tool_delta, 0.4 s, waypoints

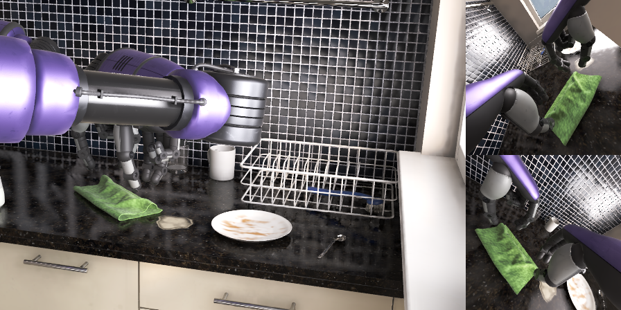R -212 516 1568, 5 100 7, 50 -9 86, 34, tips 27 52 218, 41 112 220, 11 112 219, -17 70 116, -37 69 104. L -339 520 1733, 7 100 2, -98 7 -17, 62, tips 26 -38 217, 41 -126 220, 11 -126 219, -17 -70 115, -37 -68 104. Camera 614, 1 27 96, 100 -4 0

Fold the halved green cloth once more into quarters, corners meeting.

R450474482504501480501t500500500i500500500r500500499l500500500 L531490495497503554501t500500500i500500500m500500500r500500500l500500500
